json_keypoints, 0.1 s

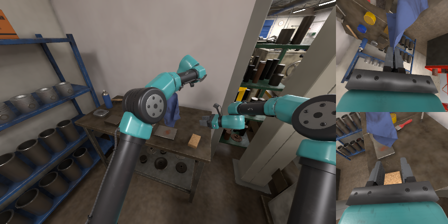R 669 -124 190, 38 85 -37, 91 -41 0, 41. L 721 98 363, 7 49 -87, -97 -17 -18, 2. Camera 57 14 659, 81 13 -57, 16 -99 0
{"right": {"points": [623.2, -225.3, 233.5, 641.2, -111.1, 189.4, 696.8, -135.9, 189.7]}, "left": {"points": [712.5, 39.3, 466.9, 710.2, 96.2, 360.7, 731.6, 100.1, 364.6]}}

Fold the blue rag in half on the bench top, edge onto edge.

{"left": {"points": [712.5, 39.1, 466.9, 711.2, 96.3, 361.0, 730.6, 99.8, 364.5]}}
